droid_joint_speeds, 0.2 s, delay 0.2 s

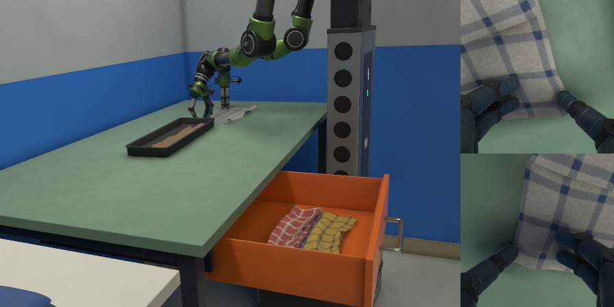R joints -13 8 76 -38 -76 -98, 530 -178 820, -1 3 -100, -48 88 3, 39, tips 0 -29 145, 12 28 147, -12 28 147. L joints -26 11 72 -38 -89 -78, 502 87 818, 0 -2 -100, 30 95 -2, 39, tips 0 29 146, 12 -27 146, -12 -27 146. Torso joints 743. Base. Camera -527 1688 1204, 47 -84 -28, -88 -47 -5

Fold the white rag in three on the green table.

[-0.06, 0.01, -0.04, -0.07, -0.03, 0.13, 0.70, 0.000, 0.000, 0.000, 0.000, 0.000, 0.000, 0.000, 0.000, 0.000, 0.04, 0.06, -0.06, 0.00, 0.03, -0.03, 0.70, 0.000, -0.005, -0.006, 0.000, 0.000, 0.000, 0.000, 0.000, 0.000, 0.000, 0.000, 0.000, 0.00]
